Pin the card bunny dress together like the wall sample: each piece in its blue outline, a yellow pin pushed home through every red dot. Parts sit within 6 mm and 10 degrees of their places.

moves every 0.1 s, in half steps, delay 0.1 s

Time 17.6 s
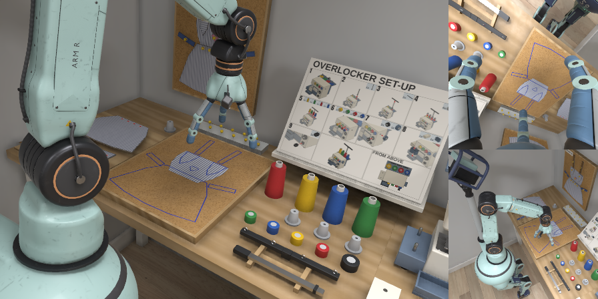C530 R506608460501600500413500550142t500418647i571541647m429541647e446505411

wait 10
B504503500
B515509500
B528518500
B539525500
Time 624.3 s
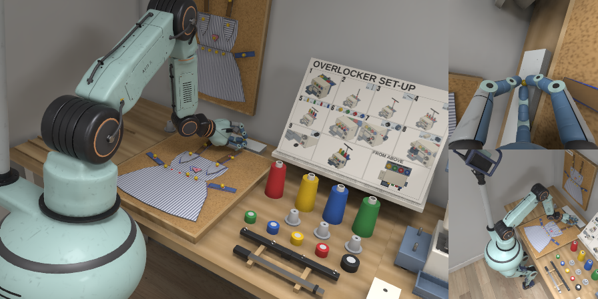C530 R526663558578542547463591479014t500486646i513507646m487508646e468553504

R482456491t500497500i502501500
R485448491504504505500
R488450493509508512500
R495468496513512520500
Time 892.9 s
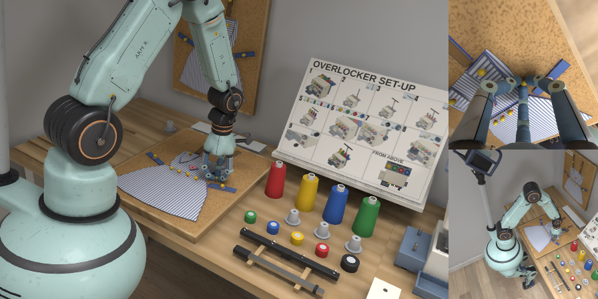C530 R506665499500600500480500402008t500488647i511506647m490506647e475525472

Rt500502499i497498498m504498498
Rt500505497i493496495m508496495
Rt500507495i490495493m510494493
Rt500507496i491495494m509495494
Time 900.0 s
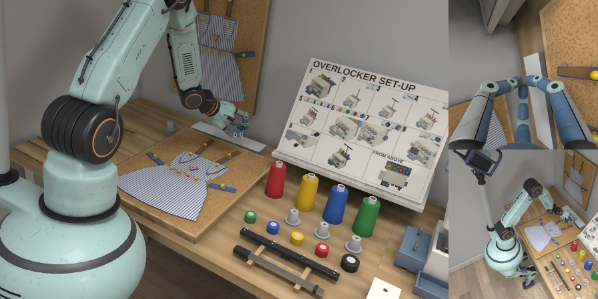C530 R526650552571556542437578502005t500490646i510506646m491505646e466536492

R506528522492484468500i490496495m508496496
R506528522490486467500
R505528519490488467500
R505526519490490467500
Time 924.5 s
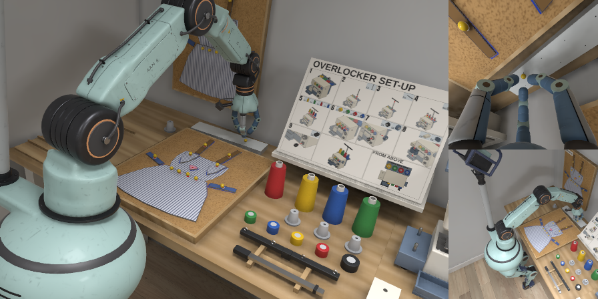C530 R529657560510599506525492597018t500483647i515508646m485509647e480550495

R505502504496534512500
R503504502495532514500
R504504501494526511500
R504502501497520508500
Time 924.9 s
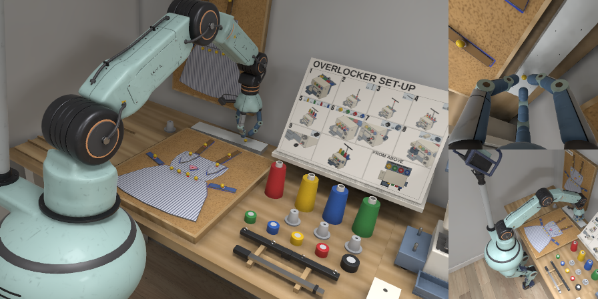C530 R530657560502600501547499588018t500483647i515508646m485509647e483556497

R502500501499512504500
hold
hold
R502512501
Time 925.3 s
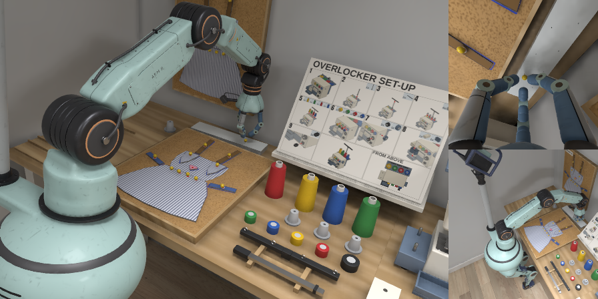C530 R530657561500600500552500586018t500483647i515508646m485509647e484557497

R503524502
R503528502
R503526502498502499500
hold
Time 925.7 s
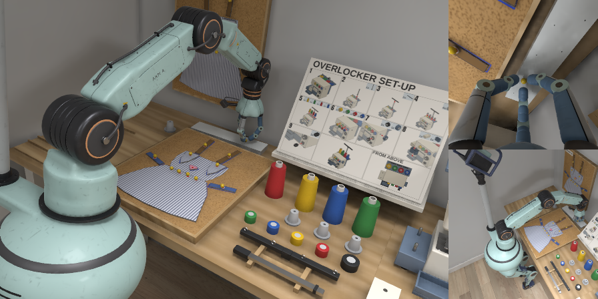C530 R530663561500600500552500585018t500483647i515508646m485509647e485561499

R499504502500500500500
hold
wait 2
R502500501
hold
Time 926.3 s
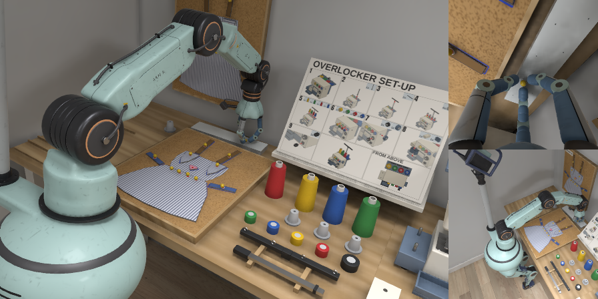C530 R530663561500600500552500585018t500483647i515508646m485509647e485561499

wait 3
Rt500505500i496498500m504497500
hold
Rt500505500m504497500
Rt500505500i496498500m505497500
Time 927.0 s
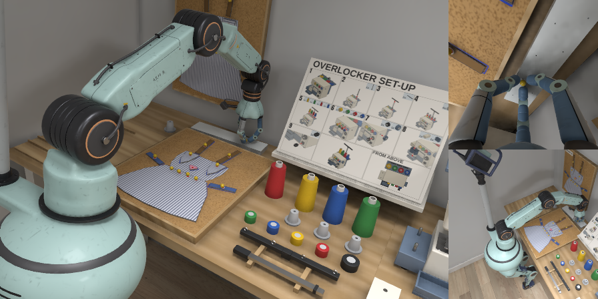C530 R531663561500600500552500585011t500487647i512507646m488507647e485561499

Rt500505500i496498500m505497500
Rt500500499i496498500m501500499
Rt500503498i498499499m504498498
Rt500506496i494497496m508495495
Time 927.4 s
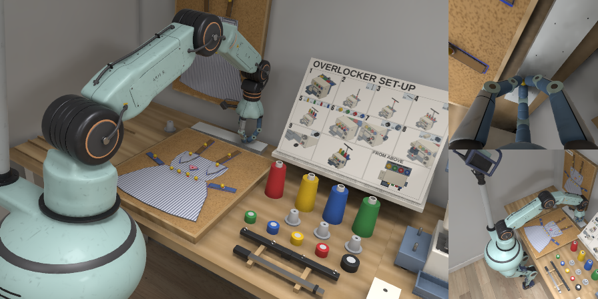C530 R531663561500600500552500585007t500489647i510506647m490506648e485561499

Rt500507497
Rt500505498i496497497m507496496
Rm506496497
hold
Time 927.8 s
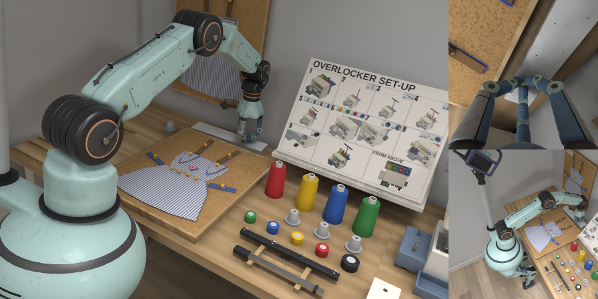C530 R531663561500600500552500585005t500490646i510505646m491505647e485561499

Ri495498498
hold
hold
R500498500
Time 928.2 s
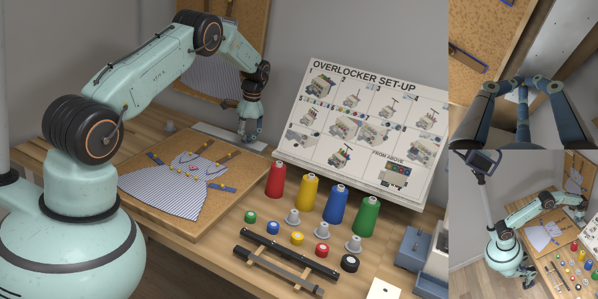C530 R531663561500600500552500585006t500490647i510506646m491505647e485561499

R500494500
R500486500
R500480500
R500476500
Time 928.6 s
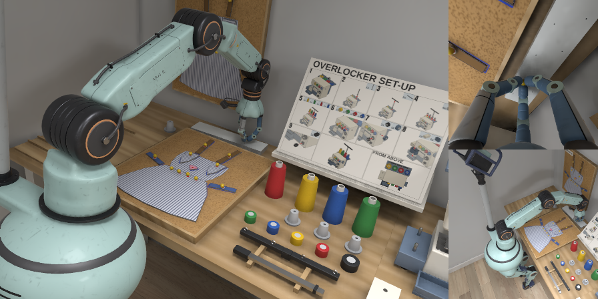C530 R530661561500600500552500585005t500490647i510506646m491505647e484560498

R502476501
R500482500
R500490500
hold
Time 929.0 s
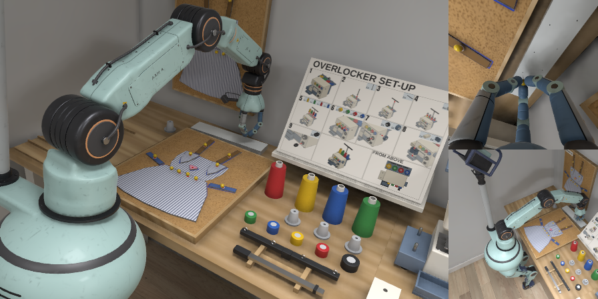C530 R531657561500600500552500585006t500490647i510506646m491505647e484558498

hold
hold
R487490485
R471482465501500498500
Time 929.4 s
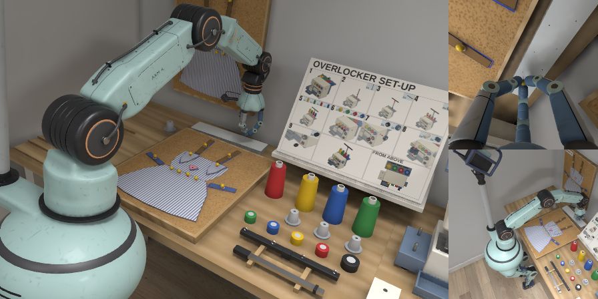C530 R530656560500600500552500585005t500490647i510506646m491505647e483556497

R452484445502500497500
R438494430502500497500
R432498425501500496500i494497497
R431500422501500496500t500505498i493497496m507495496
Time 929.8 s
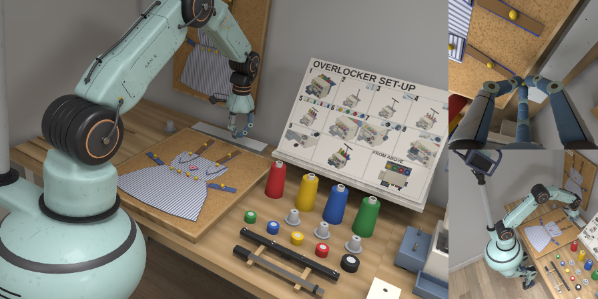C530 R517654546503600502552497585005t500490647i510506646m491505647e476538489

R431502422i493496496m508495495
R430502421500500497500t500506498m508494495
R431502422501500496500t500505498i494497497m507495496
R431502422502500497500i495498497m506496497
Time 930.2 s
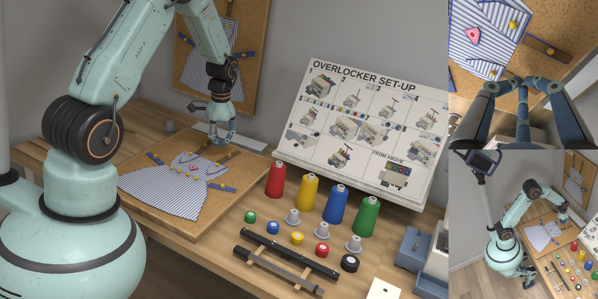C530 R503654529507600503552494585005t500490647i509505646m491505647e467526480

R433500423501500498500t500504498
R437500428500500497500
R450502444500500497500t500505498i494497497m507495496
R465502460
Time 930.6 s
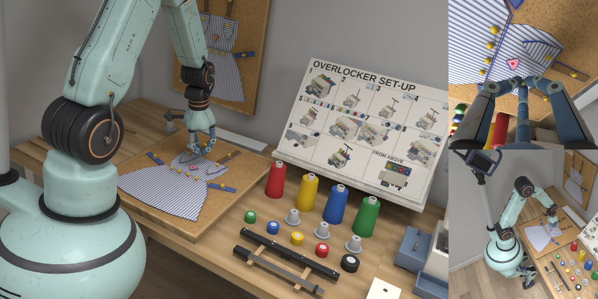C530 R489654514509599505551491585005t500490647i509505646m490505647e460518472

R483500479
R495500494
R500500500500500500500
Rt500504498i495498498m506496497
R500500500
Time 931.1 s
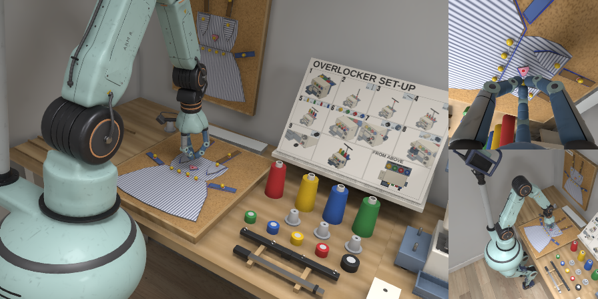C530 R487654512509599505551491585005t500490647i509505646m490505647e459517470

hold
R500502500
R499508502
R500514503
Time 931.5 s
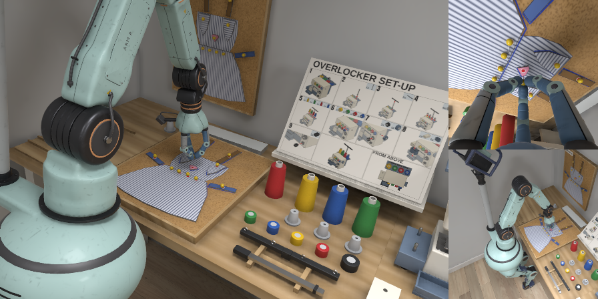C530 R487655512509599505551491585005t500490647i509506646m490505647e459517471

R500516503
R500514503
R500510500
R500506500
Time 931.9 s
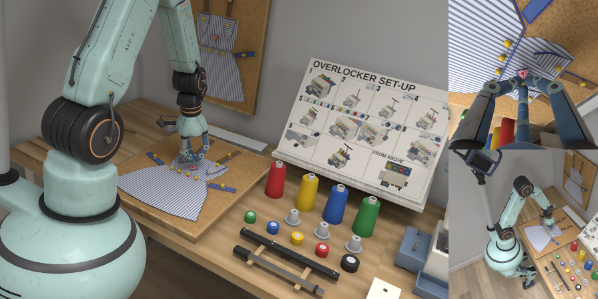C530 R487658512509599505551491585005t500490647i509506646m490505647e461519473

hold
R500500500
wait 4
R500502500
hold
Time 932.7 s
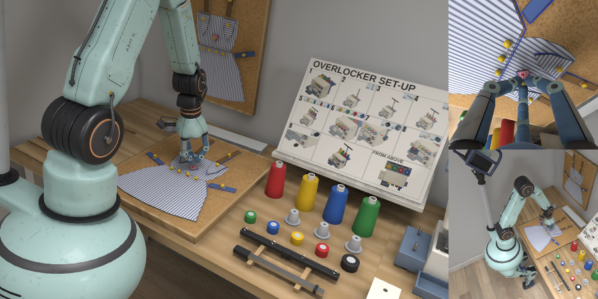C530 R487658512509599505551491585005t500490647i509506646m490505647e461519473

hold
hold
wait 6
R500498500497500500500
R499498502493500500500
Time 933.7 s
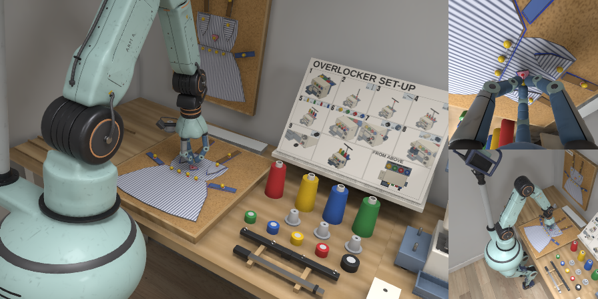C530 R487658512509599504551492585005t500490647i509506646m490505647e461519473

R497498500489502501500
R499500502492500501500
hold
R500500500498500499500
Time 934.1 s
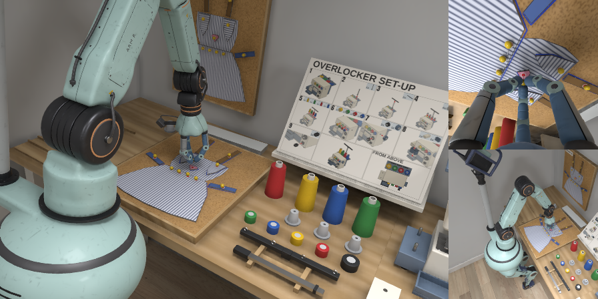C530 R487658512509600499552496586005t500490647i509506646m490505647e461520475

hold
hold
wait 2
R500502500
hold
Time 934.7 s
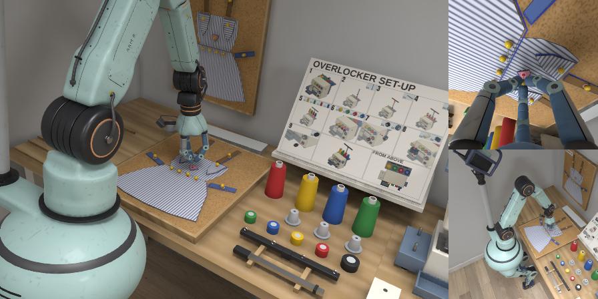C530 R487658512509600498552497585005t500490647i509506646m490505647e461520475

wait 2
R500502500
hold
R500500500
Ri496497498m507496496
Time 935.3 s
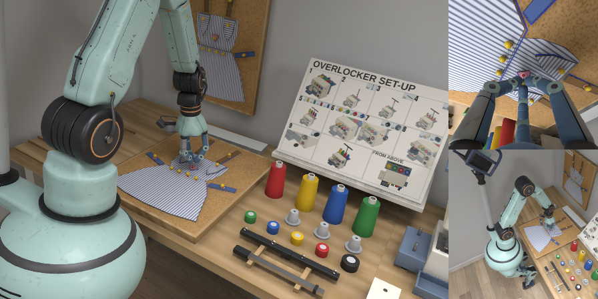C530 R487659512509600498552497585005t500490647i509506646m490505647e461520475

hold
hold
hold
hold
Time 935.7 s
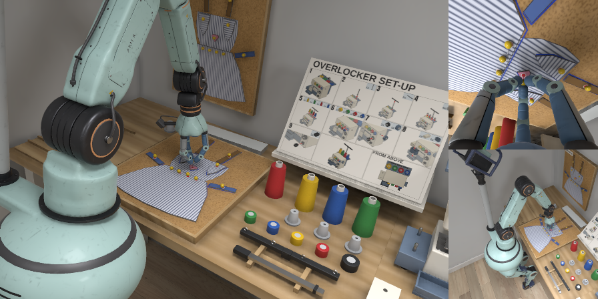C530 R487659512509600498552497585005t500490647i510505646m491505647e461520475

hold
Rt500509495i489494494m512492493
Rt500516491i481490487m520488486
Rt500520487i476487482m525485480
hold
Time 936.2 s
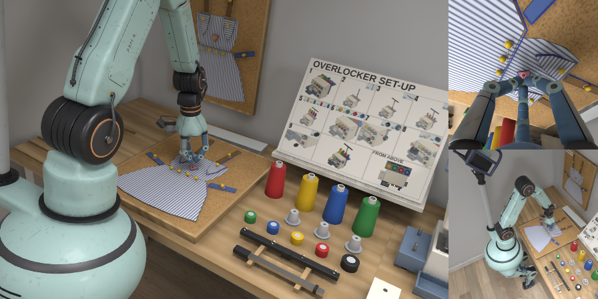C530 R487659512509600498552497585003t500491646i509505646m492505646e461520475

hold
Rt500515491i481489486m520488485
Rt500516490i481488485m521487483
hold
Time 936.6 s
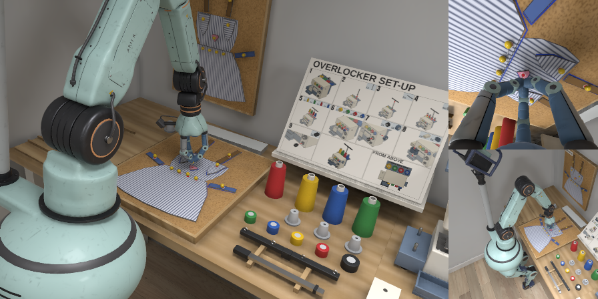C530 R487659512509600498552497585000t500494645i506504644m495504645e461520475

Rt500496502i503501502m498500501
R498502499t500504498i494496497m508495496
R500504497t500509495i488493492m513492491
R500506497t500506497i492495495m508495495
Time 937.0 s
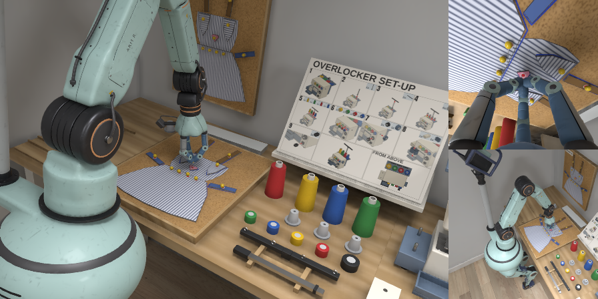C530 R487659512509600498552496585000t500493645i506504645m495503645e461520475

hold
R500506500m508495495
R500506500t500506497i490494494m509494494
Rt500507496i489493493m510493493
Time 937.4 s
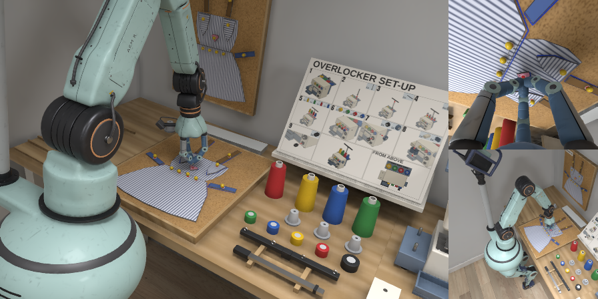C530 R487660512509600498552497585000t500493645i507505646m496503645e461521476

Rt500508495i488492491m511493492
Rt500509495i487491491m512492492
Rt500510495i487492491m513492491
Rt500512494i486492490m514491490
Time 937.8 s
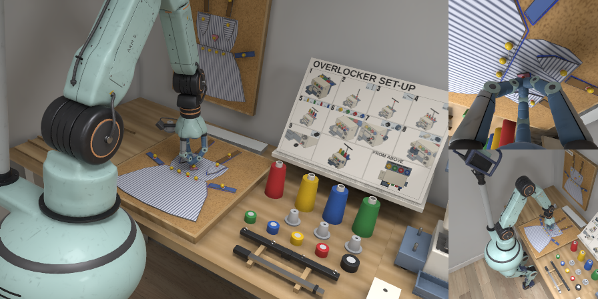C530 R487660512509600498552497585000t500493645i506503645m495503645e461521476

Rt500513493i485491489m516491489
Rt500514492i483491488m517490488
Rt500501502i500500502m500500502
Rt500502502i498499502m501499502
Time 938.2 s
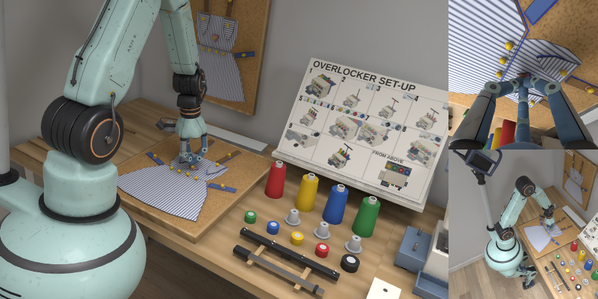C530 R487660512509600498552497585000t500493646i506504646m495503646e461521476

R500492500500496500500t500489501i510505501m489506501
R500474497499486502500
R500470497498464503500i508505499m492505499
R501482498495434504500i504503500
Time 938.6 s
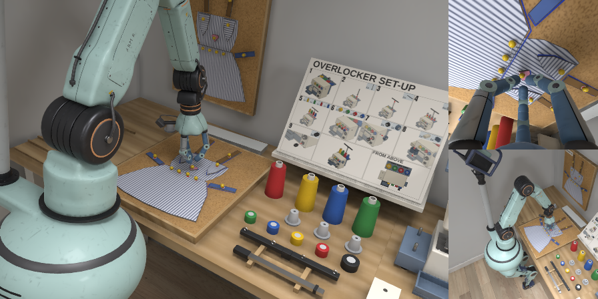C530 R487656511509600499540498592017t500483647i514508646m486508647e460519473

R501494498495410504500
R502502501494402505500m499500500
R500504500494402505500
R500504500495402504500
